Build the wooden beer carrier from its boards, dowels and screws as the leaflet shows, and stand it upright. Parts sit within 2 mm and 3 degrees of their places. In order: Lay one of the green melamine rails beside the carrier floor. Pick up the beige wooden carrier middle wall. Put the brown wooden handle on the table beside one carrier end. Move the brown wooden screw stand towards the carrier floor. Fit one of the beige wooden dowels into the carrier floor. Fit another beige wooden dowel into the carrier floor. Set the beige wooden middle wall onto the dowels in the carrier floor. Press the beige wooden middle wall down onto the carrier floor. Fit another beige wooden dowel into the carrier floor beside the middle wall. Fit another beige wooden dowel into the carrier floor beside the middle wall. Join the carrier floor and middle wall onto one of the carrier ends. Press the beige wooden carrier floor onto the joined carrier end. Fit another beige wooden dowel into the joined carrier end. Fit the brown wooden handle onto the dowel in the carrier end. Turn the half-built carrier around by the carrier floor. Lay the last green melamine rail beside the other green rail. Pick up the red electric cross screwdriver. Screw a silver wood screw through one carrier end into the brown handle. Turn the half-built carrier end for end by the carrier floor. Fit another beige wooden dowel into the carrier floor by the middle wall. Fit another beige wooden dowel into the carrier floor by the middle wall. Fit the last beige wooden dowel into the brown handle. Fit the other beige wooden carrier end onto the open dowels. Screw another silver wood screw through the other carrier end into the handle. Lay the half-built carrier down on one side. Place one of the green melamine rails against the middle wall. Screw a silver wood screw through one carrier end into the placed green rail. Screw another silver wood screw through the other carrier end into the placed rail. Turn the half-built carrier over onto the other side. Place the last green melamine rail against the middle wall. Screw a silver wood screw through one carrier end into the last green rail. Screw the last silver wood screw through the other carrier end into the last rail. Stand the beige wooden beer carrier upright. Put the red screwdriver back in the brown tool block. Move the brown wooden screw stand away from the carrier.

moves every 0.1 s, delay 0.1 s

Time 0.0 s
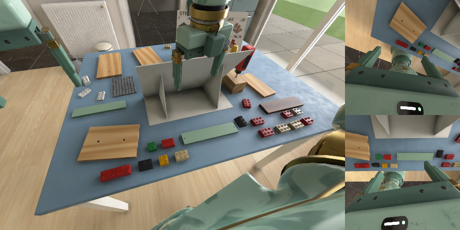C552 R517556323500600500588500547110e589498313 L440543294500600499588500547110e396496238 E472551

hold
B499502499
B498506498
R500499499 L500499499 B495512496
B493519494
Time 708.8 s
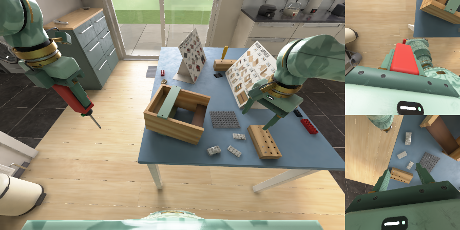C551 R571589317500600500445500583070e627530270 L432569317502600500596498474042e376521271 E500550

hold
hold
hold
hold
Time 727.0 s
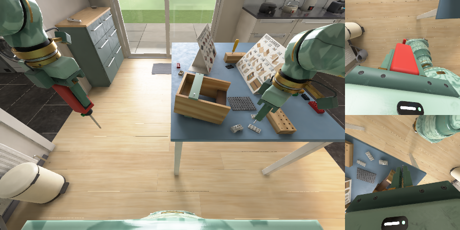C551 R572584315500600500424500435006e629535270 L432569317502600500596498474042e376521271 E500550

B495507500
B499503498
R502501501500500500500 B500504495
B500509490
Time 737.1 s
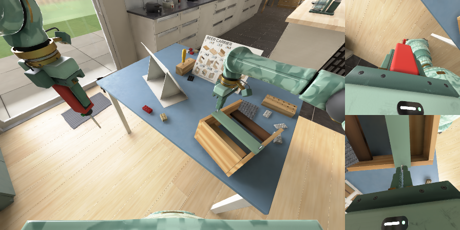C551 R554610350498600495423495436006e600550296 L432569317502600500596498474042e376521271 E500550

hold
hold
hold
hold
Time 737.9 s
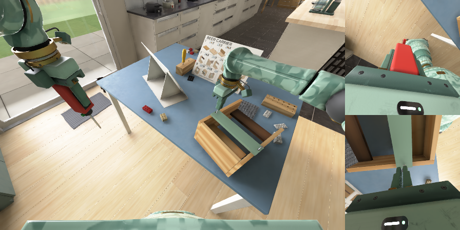C551 R554610350498600495423496436005e600551296 L432569317502600500596498474042e376521271 E500550

hold
hold
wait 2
R500499499
R500499499499500500500
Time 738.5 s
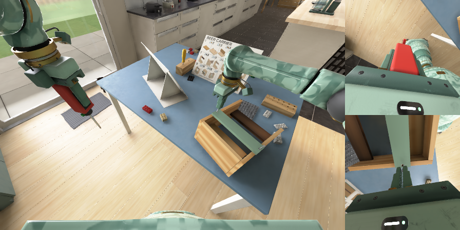C551 R554609350498600495423496436005e600550296 L432569317502600500596498474042e376521271 E500550

R501499500498500501500
R501499501498500502500
R500499500498500502500
R500500500498500501500
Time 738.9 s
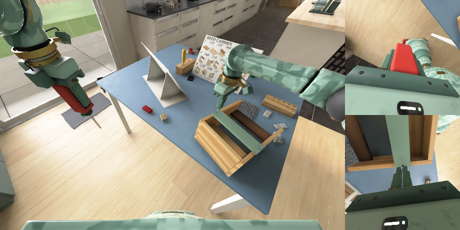C551 R554608350497600492423493436005e600550297 L432569317502600500596498474042e376521271 E500550

R500502499
R500504499
R500505499
R500504499
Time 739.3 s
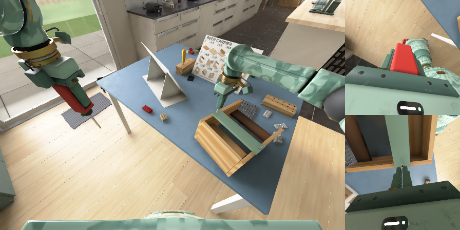C551 R554609350496600491423491436005e599550297 L432569317502600500596498474042e376521271 E500550

hold
hold
hold
R501499500
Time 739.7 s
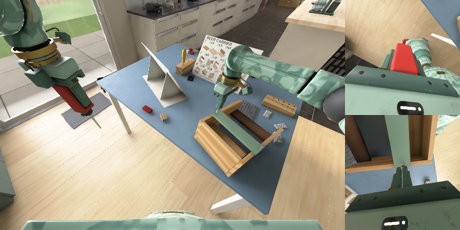C551 R554610351496599491423491436005e599551297 L432569317502600500596498474042e376521271 E500550

R502495500
R501495500
R499497500
R499501500
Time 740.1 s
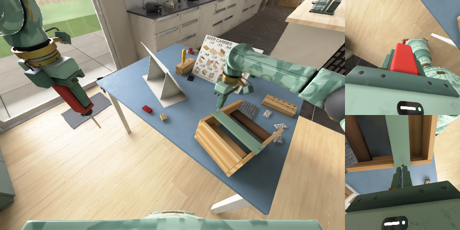C551 R554608350496600491423491436005e599550297 L432569317502600500596498474042e376521271 E500550

R500504500
R500505499
R500504499
R500504499
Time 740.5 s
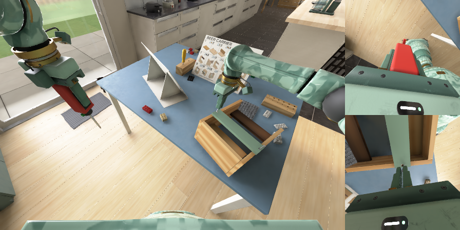C551 R554609351496600491423491437005e599551297 L432569317502600500596498474042e376521271 E500550

hold
hold
hold
R501499500e501495500
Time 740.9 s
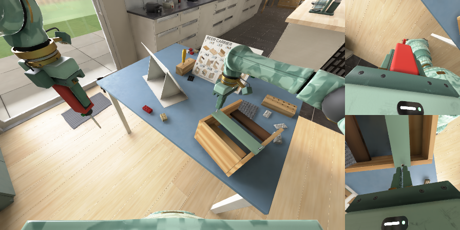C551 R553610351496599491423491437005e599551297 L432569317502600500596498474042e376521271 E500550

R502495499
hold
R501497498
R501500498
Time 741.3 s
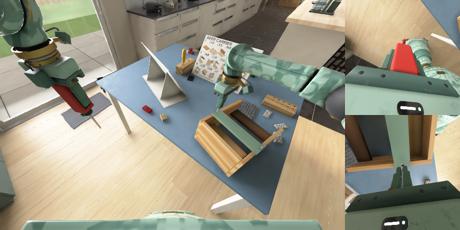C551 R554608350496600491423491436005e599549297 L432569317502600500596498474042e376521271 E500550

R501503498
R500505499
R500505499
hold
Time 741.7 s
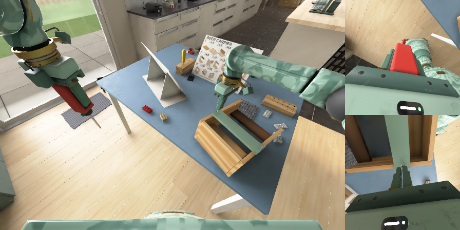C551 R554609350496600491423491437005e599550297 L432569317502600500596498474042e376521271 E500550

hold
hold
R501499500
R501495500
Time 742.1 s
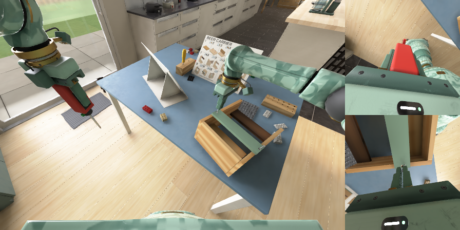C551 R554610350496599491423491437005e599550297 L432569317502600500596498474042e376521271 E500550

R500495500
hold
R499501499
R499503500
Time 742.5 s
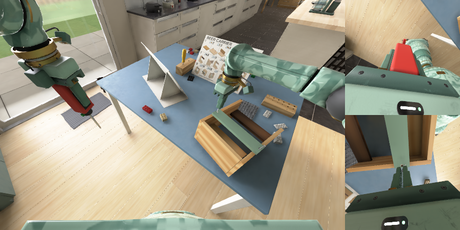C551 R554608350496600491423491437005e599549297 L432569317502600500596498474042e376521271 E500550

R499505500
R500504499
R500503499
R501503499
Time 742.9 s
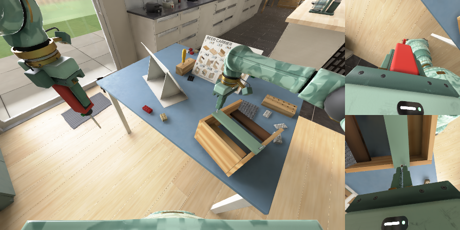C551 R553610350496600491423491437005e599550297 L432569317502600500596498474042e376521271 E500550

hold
hold
R501499499
R502495500
R502495501
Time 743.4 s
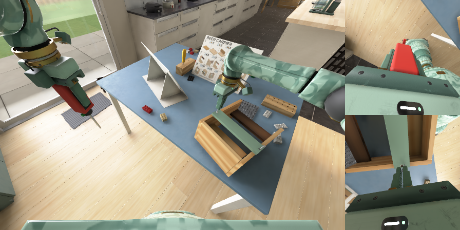C551 R554609350496600491423491436005e599549297 L432569317502600500596498474042e376521271 E500550

R502497501
R501501500
R501503500
R500505499
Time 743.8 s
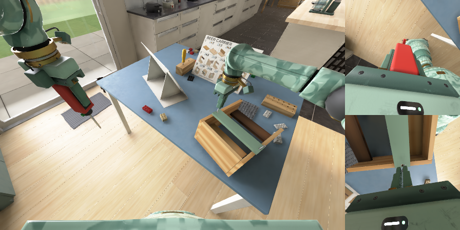C551 R554609351496600491423491437005e599549297 L432569317502600500596498474042e376521271 E500550

R500504499
R500503499
R500503499
R500503499500500500500
hold
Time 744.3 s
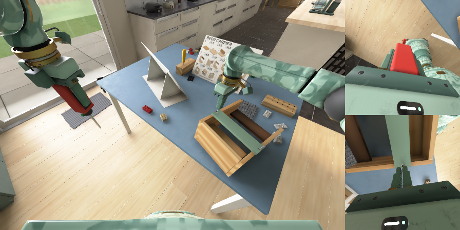C551 R554610351496599491423491437005e599550297 L432569317502600500596498474042e376521271 E500550

R501502500
R501499500
R501495500
R499494500
R497496499
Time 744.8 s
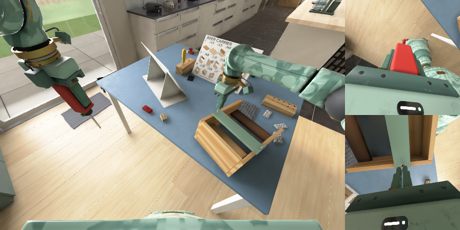C551 R554609351496600491423491437005e599550297 L432569317502600500596498474042e376521270 E500550

R498501499
R499504499
R500505500
R500504499
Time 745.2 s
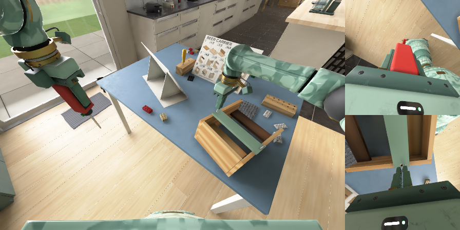C551 R553609351496600491423491437005e599550297 L432569317502600500596498474042e376521271 E500550

R500503499
hold
hold
R501499500
R501495499
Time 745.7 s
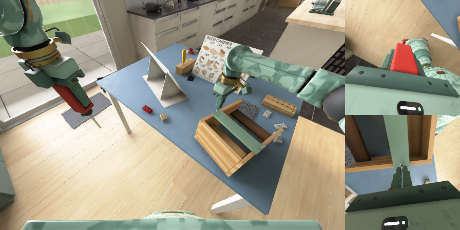C551 R553610351496599491423491437005e599550297 L432569317502600500596498474042e376521271 E500550

R502494498
R503497496
R502501497
R501504498
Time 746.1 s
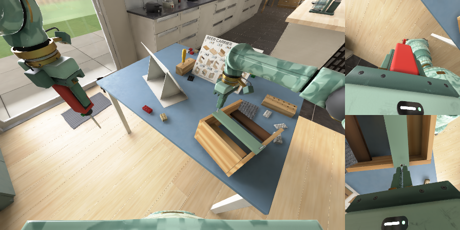C551 R554608350496600491423491437005e600549297 L432569317502600500596498474042e376521271 E500550

R500505499
R500505499
hold
hold
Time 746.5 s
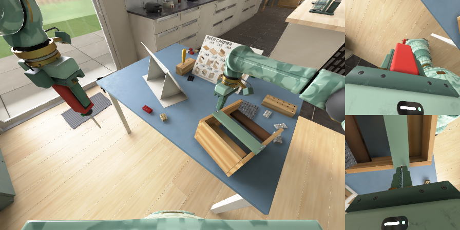C551 R554610350496599491423491437005e600550297 L432569317502600500596498474042e376521271 E500550

hold
R501499500
R501495500
R501495502
R500497504
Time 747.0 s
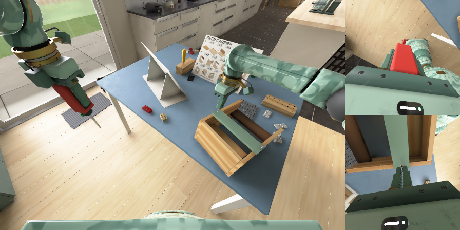C551 R554609350496600491423491437005e600550296 L432569317502600500596498474042e376521270 E500550

R499501503
R499503501
R500505499
R500504499
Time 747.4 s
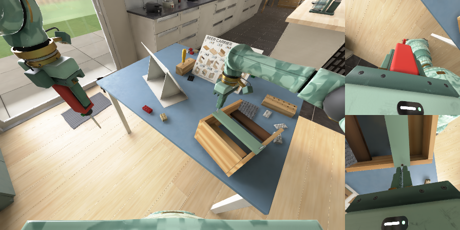C551 R554609351496600491423491437005e599550297 L432569317502600500596498474042e376521271 E500550

R500503499
hold
hold
R501499500
R501495499
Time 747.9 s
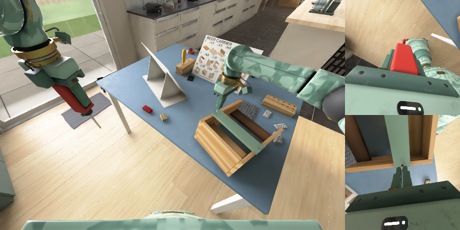C551 R554609351496599491423491437005e599550297 L432569317502600500596498474042e376521271 E500550

R502495498
R503497496
R502501496
R501504498
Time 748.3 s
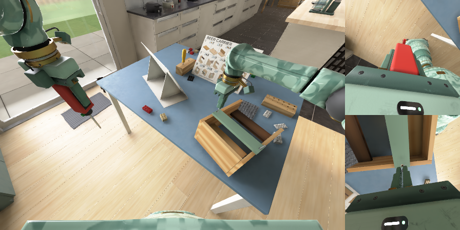C551 R554609350496600491423491437005e600550297 L432569317502600500596498474042e376521271 E500550

R500505499
R500504500
R500503499
hold
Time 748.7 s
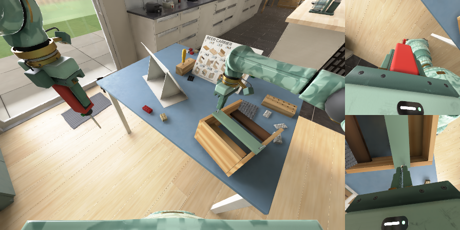C551 R554610350496599491423491437005e600551297 L432569317502600500596498474042e376521271 E500550

R501503500
hold
hold
R501499500
R501495500
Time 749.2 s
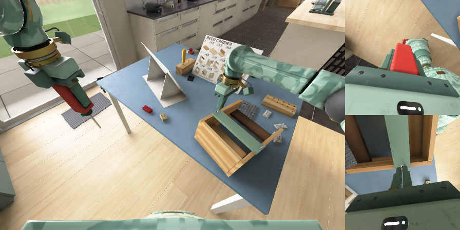C551 R554610350496599491423491437005e600551297 L432569317502600500596498474042e376521271 E500550

R499494499
R497497498
R497501499
R498504500
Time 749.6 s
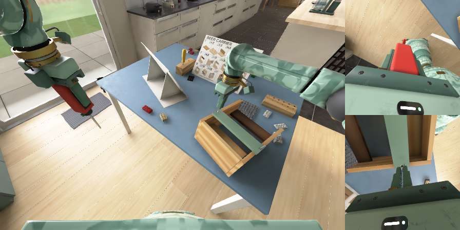C551 R554608350496600491423491437005e600550297 L432569317502600500596498474042e376521271 E500550

R499505499
R500504499
R501503499
hold
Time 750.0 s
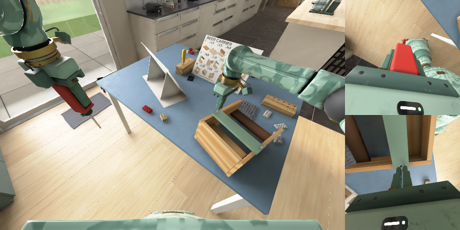C551 R553610350495600491423491437005e599551297 L432569317502600500596498474042e376521271 E500550

hold
R501499500
R502495500
R503495501
R504497501
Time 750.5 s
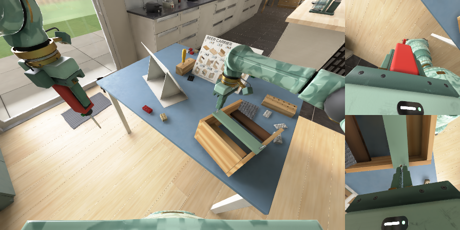C551 R554609350496600491423491437005e599550297 L432569317502600500596498474042e376521271 E500550

R502501501
R501504500
R500505500
R500504499
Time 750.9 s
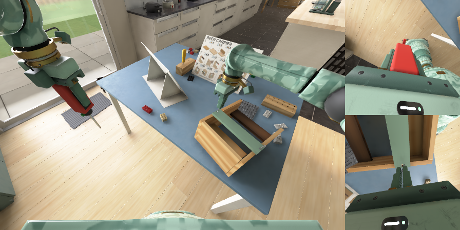C551 R554609351496600491423491437005e599550297 L432569317502600500596498474042e376521271 E500550

R500503499
hold
hold
R501499500
R501495500
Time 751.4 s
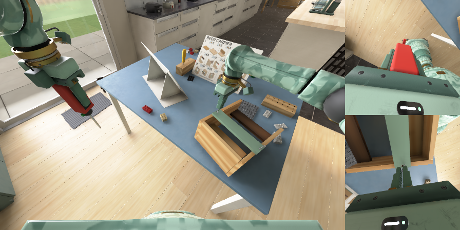C551 R554610351495599491423491437005e599551297 L432569317502600500596498474042e376521271 E500550

R499494500
R496497500
R497501500
R499504500
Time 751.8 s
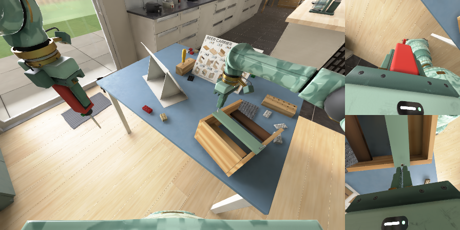C551 R554608351496600491423491437005e599550297 L432569317502600500596498474042e376521271 E500550

R500505499
R500504499
R500503499
hold
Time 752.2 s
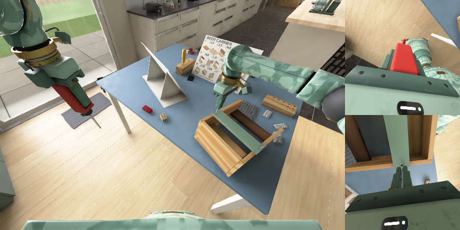C551 R553610351495599491423491437005e598551297 L432569317502600500596498474042e376521271 E500550

hold
hold
R501499500e501495500
R502495499
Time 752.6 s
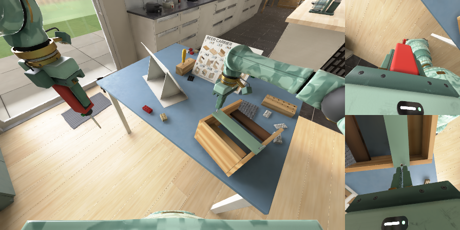C551 R553610351495599491423491437005e598551297 L432569317502600500596498474042e376521271 E500550

R503494497
R504497495
R503501496
R501504498
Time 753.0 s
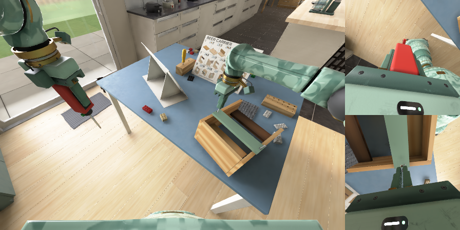C551 R555608350496600491423491437005e600549297 L432569317502600500596498474042e376521271 E500550

R500505499
R500504499
R500503499
hold
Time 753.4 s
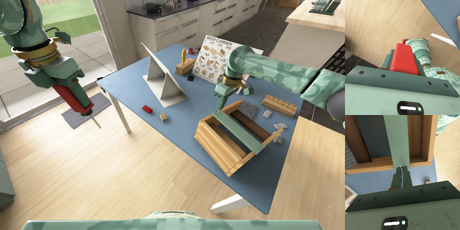C551 R554610350495599491423491437005e600550297 L432569317502600500596498474042e376521271 E500550

hold
R501497500501500499500
R501492500503500499500
R501492500505500498500
R500496500505500498500
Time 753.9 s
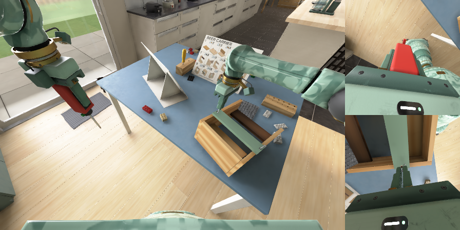C551 R554608349496600493423493437005e601549296 L432569317502600500596498474042e376521270 E500550

R500499501505500498500
R500499501506501498500
R500499501506501498500
R500500500506500498500
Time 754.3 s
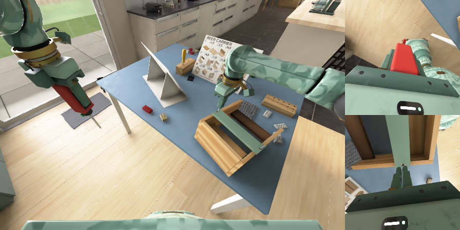C551 R554607350499600501423500437005e603549295 L432569317502600500596498474042e376521271 E500550

R500500500506500498500
R500500501506500498500
R501500501505500498500
R500500500505500498500
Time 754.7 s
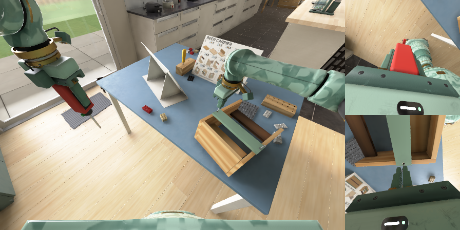C551 R554608351503599510423509437005e605549294 L432569317502600500596498474042e376521271 E500550

R500499500
hold
hold
hold
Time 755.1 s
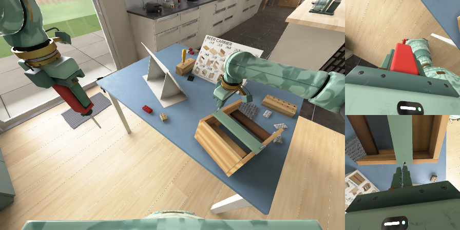C551 R555608351504599514423512438005e605549293 L432569317502600500596498474042e376521271 E500550

R501502500500500501500
R501504500
R501505500499500501500
R500505500
R500505499
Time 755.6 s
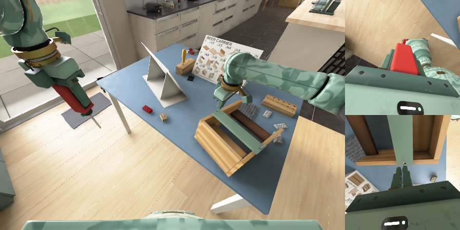C551 R555609351503599513423511438005e605550293 L432569317502600500596498474042e376521271 E500550

R500505499
hold
hold
hold
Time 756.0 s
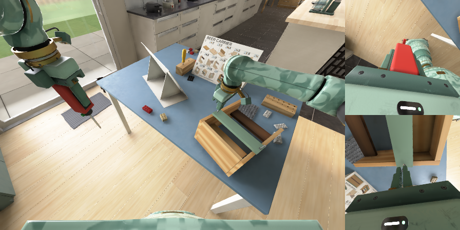C551 R555611351503599513423510438005e605551293 L432569317502600500596498474042e376521271 E500550

R500501499
R500502499
R500502499
R500502499
hold
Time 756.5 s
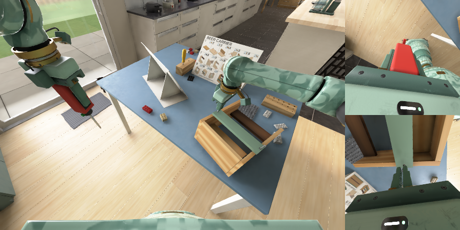C551 R555612351503599513423511438005e605552293 L432569317502600500596498474042e376521271 E500550

hold
hold
R500499500500500500517
hold
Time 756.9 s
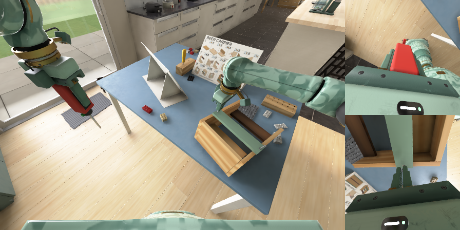C551 R555612351503599513423511438005e605552293 L432569317502600500596498474042e376521271 E500550

hold
hold
R501493499
R501481499
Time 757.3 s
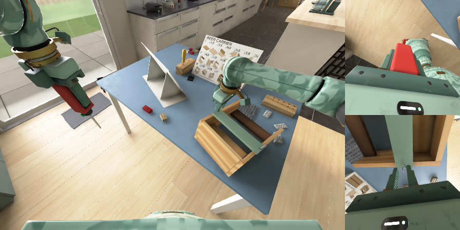C551 R555611351503599513423510438022e605551293 L432569317502600500596498474042e376521271 E500550

R506473493498502502500
R512472482494504504500
R519482472491506505500
R522497465489507506500
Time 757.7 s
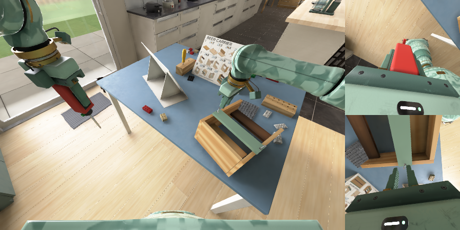C551 R558602346500600508420505440022e608547291 L432569317502600500596498474042e376521271 E500550

R518511469490506505500
R509521482494504503500
R502520493497501501500
R500511498
